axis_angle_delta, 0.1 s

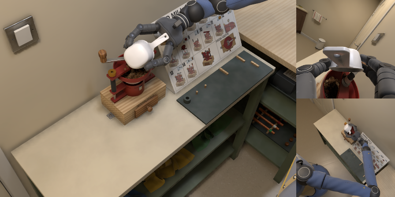R 728 -187 273, 22 97 -13, 86 -13 49, 73, tips 0 -45 177, 15 47 179, -15 52 178. Base. Camera 243 515 1095, 34 -53 -78, -84 -55 0

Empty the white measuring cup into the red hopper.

position: 0.0 0.0 0.0; gripper: 5.8; thumb: 0.0 1.6 -0.3; index: 0.0 -0.9 -0.1; middle: 0.0 -1.4 -0.1
base: 0.0 0.0 0.0
